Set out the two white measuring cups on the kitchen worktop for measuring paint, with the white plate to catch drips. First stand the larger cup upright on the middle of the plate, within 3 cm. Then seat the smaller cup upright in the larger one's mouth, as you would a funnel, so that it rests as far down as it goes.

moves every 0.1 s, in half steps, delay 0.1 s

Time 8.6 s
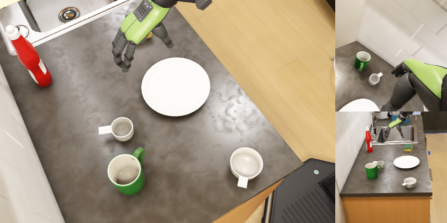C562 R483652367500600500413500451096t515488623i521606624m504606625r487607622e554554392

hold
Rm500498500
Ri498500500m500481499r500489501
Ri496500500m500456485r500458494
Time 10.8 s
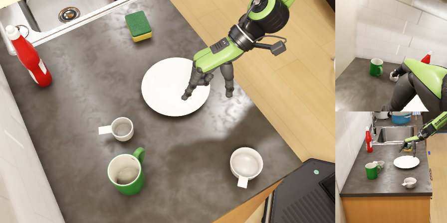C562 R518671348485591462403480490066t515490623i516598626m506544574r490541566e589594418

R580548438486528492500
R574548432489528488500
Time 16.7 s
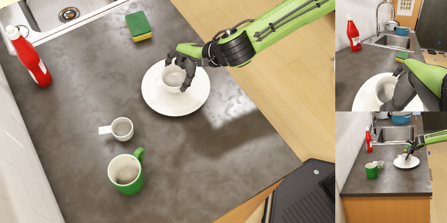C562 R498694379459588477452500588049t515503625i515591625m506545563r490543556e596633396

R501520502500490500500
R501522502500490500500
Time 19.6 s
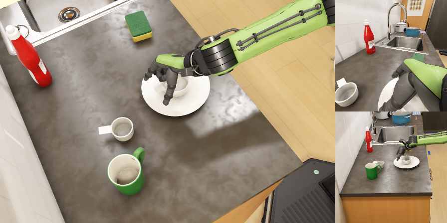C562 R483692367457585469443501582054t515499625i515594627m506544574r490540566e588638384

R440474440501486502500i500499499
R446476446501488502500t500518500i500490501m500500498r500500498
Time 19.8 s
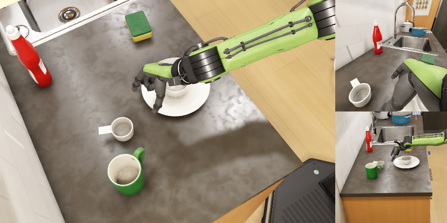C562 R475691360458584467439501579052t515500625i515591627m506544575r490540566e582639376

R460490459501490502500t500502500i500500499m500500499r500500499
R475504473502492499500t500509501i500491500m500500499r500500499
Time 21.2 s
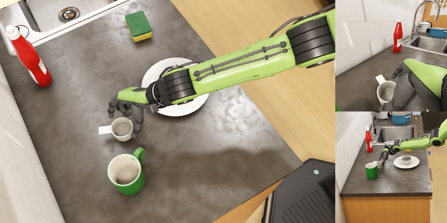C562 R462698346464585461427500569050t515503624i515591625m506544574r490540566e567635357

hold
R500498500
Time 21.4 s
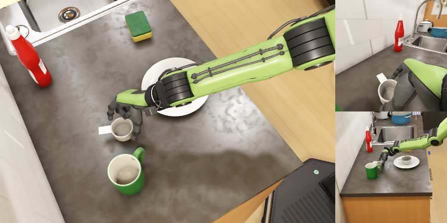C562 R461699345464585461427500568050t515503624i515591625m506544574r490540566e566634356

Rt500505500i500495500
Rt500513500i500487500
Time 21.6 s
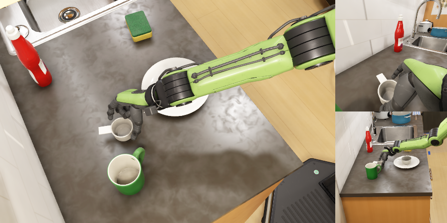C562 R461699345464585461427500568050t515503624i515591625m506544574r490540566e566634356

Ri500487500
Rt500511500i500488500
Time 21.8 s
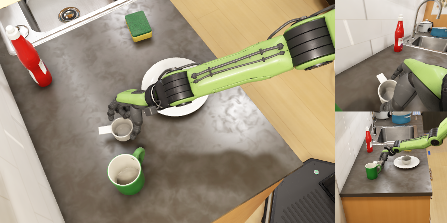C562 R461699345464585461427500568042t515507624i515586625m506544574r490540566e566634356

Rt500501500i500498500
Rt501505500i501494500m500500498r500500498
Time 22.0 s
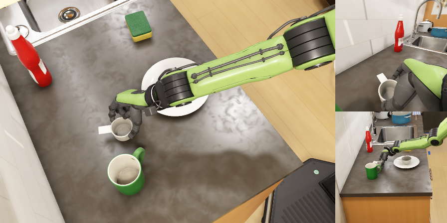C562 R461699345464585461427500568037t515511624i515582625m506544574r490540566e566634356

Rt501508499i501492499m500500497r500500497
Rm500500497
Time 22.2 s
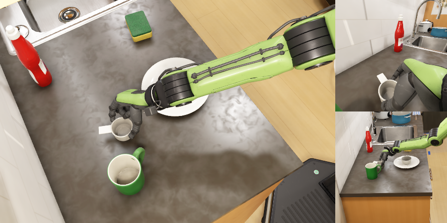C562 R461699345464585461427500568037t515510625i515582626m506544574r490540566e566634356

Rt500509499i501491499m500500497r500500497
Rm500500497r500500497
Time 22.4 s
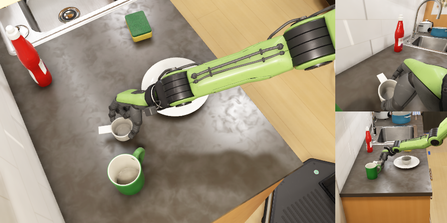C562 R461699345464585461427500568036t516511624i515581625m506544571r490540563e566634356

Rm500500497
R500498500m500500497r500500497
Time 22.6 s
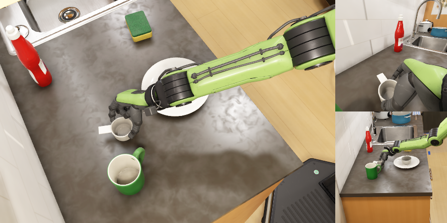C562 R461699345464585461427500568036t515511624i515581625m506544569r490540561e566634356

R503488501500502500500
R504474502500504500500m500500497r500501497
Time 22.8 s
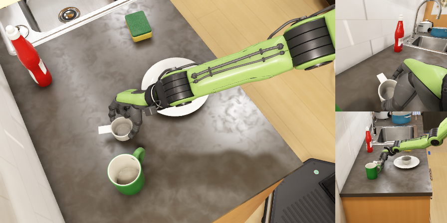C562 R461699345464585461427500568036t515511624i516581625m506544567r490540560e566634356

R510452510500508500500
R524434521500514500500m500500497r500501498
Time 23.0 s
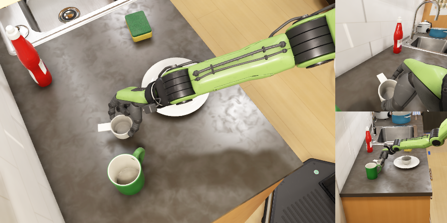C562 R462695346463585462428500570036t515511624i516580625m506544566r490541558e568635358

R543434538500518500500t500510500i500491500m500501498r500501498
R560444551500522500500
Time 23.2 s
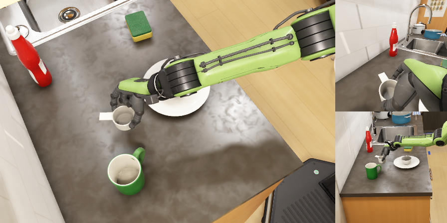C562 R465687349461585464433500574036t515511624i516580625m506544564r490541557e571637363

R570460561500524500500
R575474565500526500500
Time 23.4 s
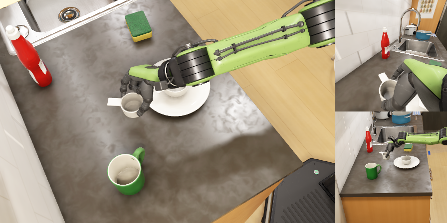C562 R472681355458585468439500580036t515512625i515581626m506545563r490542556e577638372

R576488567500526500500
R575500570500526500500
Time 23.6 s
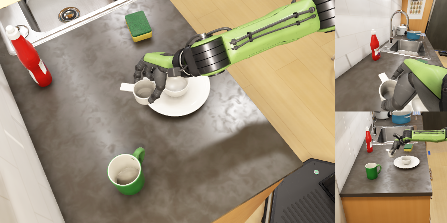C562 R480679363455585472448500585036t515512625i515581626m506545563r490542556e583637381

R573510566500524500500
R567518560500520500500
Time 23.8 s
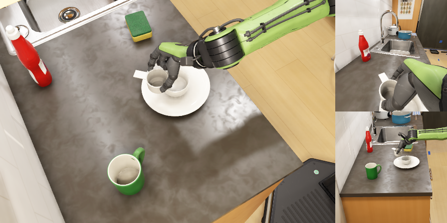C562 R488679371452584476456500590036t515512625i515581626m506545563r490542556e588634390

R549522545502512499500
R528522528
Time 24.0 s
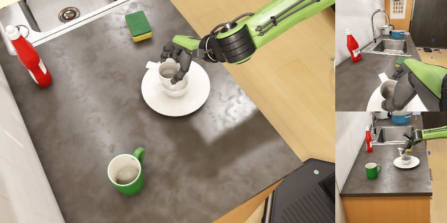C562 R495681377451584479462500592036t515512625i515581626m506545563r490542556e593631397

R511514512500500500500
R504506502
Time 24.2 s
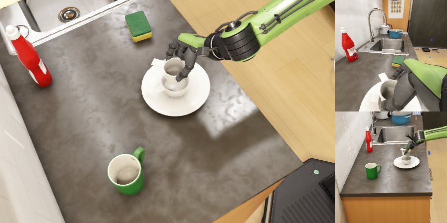C562 R498683380451585480463500593036t515512625i515581626m506545563r490542556e595629400

hold
hold
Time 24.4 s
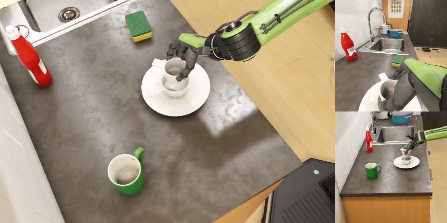C562 R498684380451585479462501593036t515512625i515581626m506545563r490542556e595629400

R499508498502494499500
R499516498502488499500
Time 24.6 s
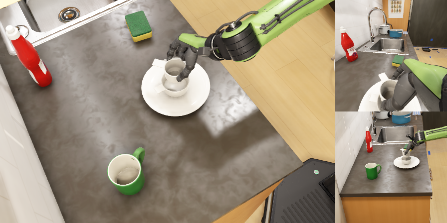C562 R498684380451585479462500592036t515512625i515581626m506545563r490542556e595629400

R499530498500482500500
R500540500500478500500
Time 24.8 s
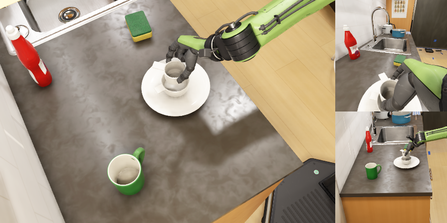C562 R497686380453585477457500590036t515512625i515581626m506545563r490542556e596629400

R501538502500480500500
R500532500498484501500
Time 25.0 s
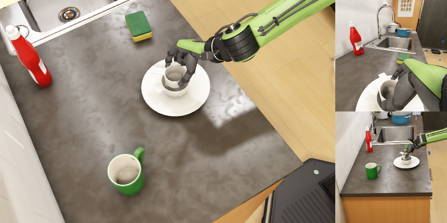C562 R498691380455585473449500586036t515512625i515581626m506545563r490542556e597630400

R500524500500488500500
R500514500500494500500
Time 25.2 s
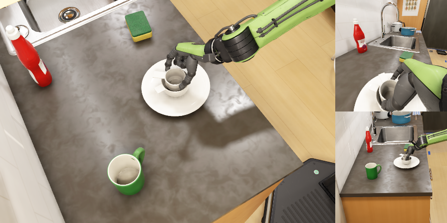C562 R498694379456585470444501583036t515512625i515581626m506545563r490542556e598631399

R499506498
R500504500500500500500
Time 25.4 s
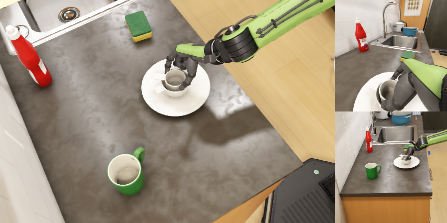C562 R498695379457585469443500582036t516512625i515581626m506545563r490542556e598631399

hold
hold
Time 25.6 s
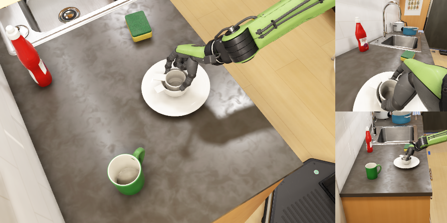C562 R498696379457585469443501582036t515512625i515581626m506545563r490542556e598631399

Rt500507499i501493499m500500499r500501500
Rt500502500i500498500m500500499
Rt500499500i500501500m500500501r500499500
R500500500t500498500i500502500m500500501r500499500
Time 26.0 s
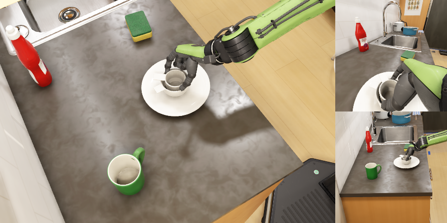C562 R498696379457585469443501582036t515511624i515581626m506545563r490543556e598631399

Rt500497500i500503500
Rt500496500i500504500
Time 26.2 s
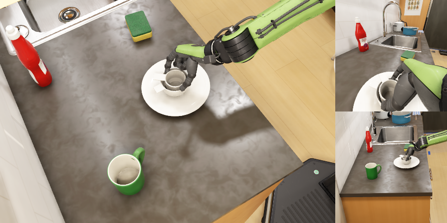C562 R498696379457585469443501582038t515510625i515582626m506545564r490542556e598631399

Rt500493500i500509500m500499504r500499504
Rt500495500i500507500m500500506r500499506
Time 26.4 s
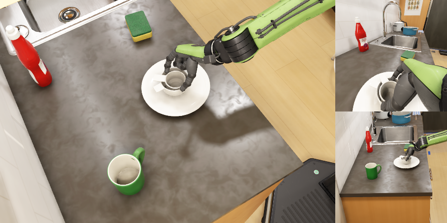C562 R498696379457585469443501582041t515508625i515584626m506545564r490542556e598631399

Ri500504500m500500506r500500507
Rm500500506r500499506
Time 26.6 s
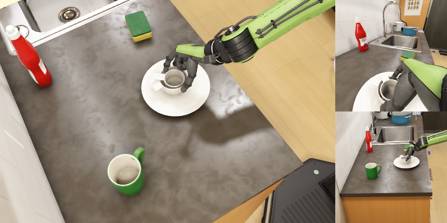C562 R498696379457585469443501582048t515504625i515590626m506544567r490541559e598631399

R500498500m500499505
R502488499500504500500r500499503
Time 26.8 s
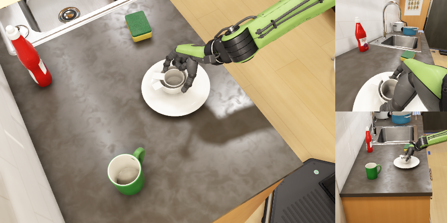C562 R498696379457585469443501582049t515503625i515591626m506544571r490541563e598631399

R502478499500510500500r500500501
R502462499500518500500
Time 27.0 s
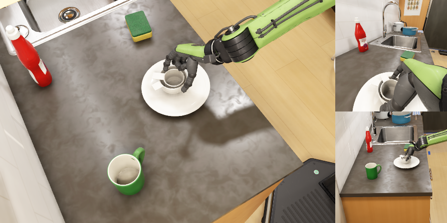C562 R498695379456585470444501583049t515503625i515591626m506543574r490540565e598631399

R502450499500526500500
R505446497500530500500
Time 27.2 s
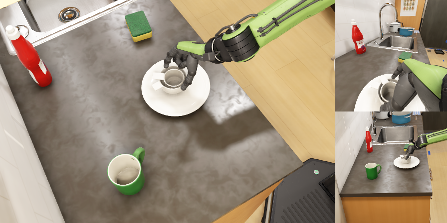C562 R498691379454585473449501586049t515503625i515591626m506543574r490540566e598630400

R507444496500532500500
R508444498502534499500
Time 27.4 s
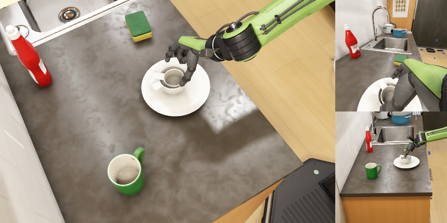C562 R498685380452585478460501591049t515503625i515591626m506543574r490540566e596629401

R511446498502536499500
R517446497500536500500
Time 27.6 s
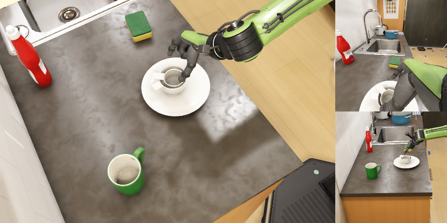C562 R499679380449585485472500596049t515503625i515591626m506543574r490540566e594629400

R521446497500534500500
R526448497500532500500
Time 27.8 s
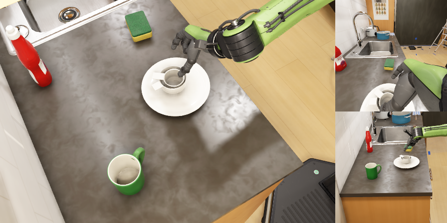C562 R501673380448585492485501599049t515503625i515591626m506543574r490540566e592629398

R529452495500528500500
R526466497502520499500
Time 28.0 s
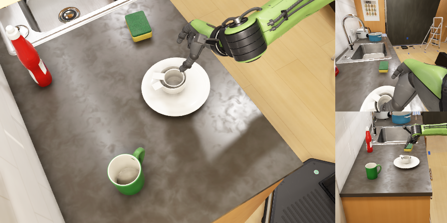C562 R503667379447585498497501600049t515503625i515591626m506543574r490540566e590629397

R518480499502512499500
R509492499500506500500
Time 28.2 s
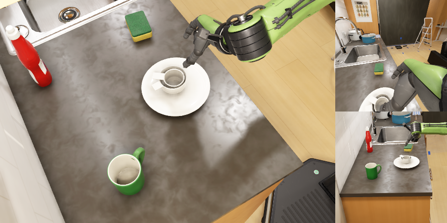C562 R506663379447585503506500600049t515503625i515591626m506543574r490540566e589629396

hold
hold
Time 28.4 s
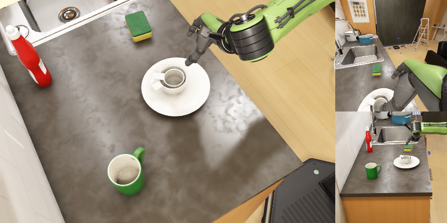C562 R508662379447585504508500600049t515503625i515591626m506543574r490540566e589629396

hold
hold
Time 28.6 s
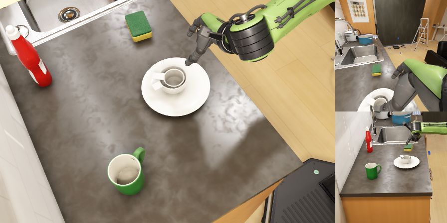C562 R508662379447585504508500600049t515503625i515591626m506543574r490540566e589629396

hold
hold
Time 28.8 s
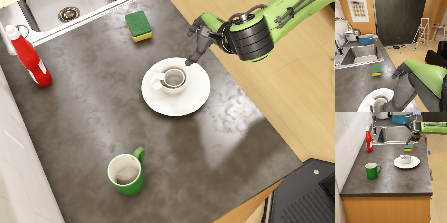C562 R508662379447585504508500600049t515503625i515591626m506543574r490540566e589629396

hold
hold
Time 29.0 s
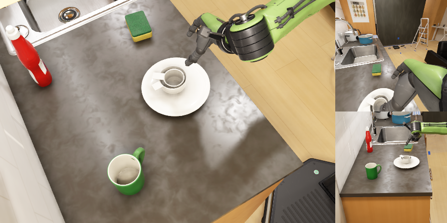C562 R508662379447585504508500600049t515503625i515591626m506543574r490540566e589629396

hold
hold
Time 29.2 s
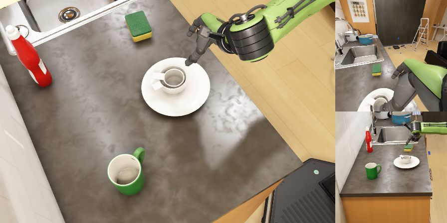C562 R508662379447585504508500600049t515503625i515591626m506543574r490540566e589629396

done
